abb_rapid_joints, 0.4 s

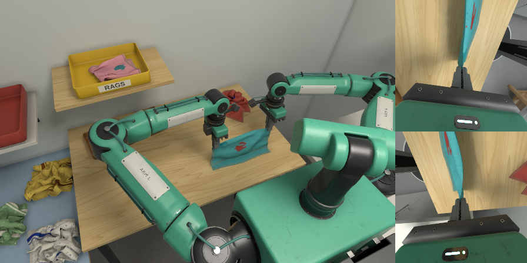R joints 101 50 -94 119 103 -93 -21, 477 -209 122, -10 0 -100, 100 -1 -10, 2. L joints 104 26 -97 110 107 -85 -7, 476 40 123, -10 0 -99, -99 0 10, 2. Torso joints 614. Base. Camera -93 360 921, 62 -26 -74, -39 -92 1
T_ROB_R: MoveAbsJ [100.8,50.1,-93.8,118.7,103.2,-92.6,-21.2], vmax, fine, tool0;
T_ROB_R: g_MoveTo 2.5;
T_ROB_L: MoveAbsJ [104.3,25.6,-97.4,110.0,107.5,-85.1,-7.4], vmax, fine, tool0;
T_ROB_L: g_MoveTo 2.5;
Set_torso [614.3];
Set_base [0.0,0.0,0.0];

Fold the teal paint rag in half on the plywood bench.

T_ROB_R: MoveAbsJ [98.1,48.0,-95.4,112.8,103.6,-92.2,-25.3], vmax, fine, tool0;
T_ROB_R: g_MoveTo 0.0;
T_ROB_L: MoveAbsJ [101.5,24.4,-99.2,104.4,108.5,-85.3,-12.2], vmax, fine, tool0;
T_ROB_L: g_MoveTo 0.0;
Set_torso [615.5];
Set_base [-0.1,-0.2,0.0];
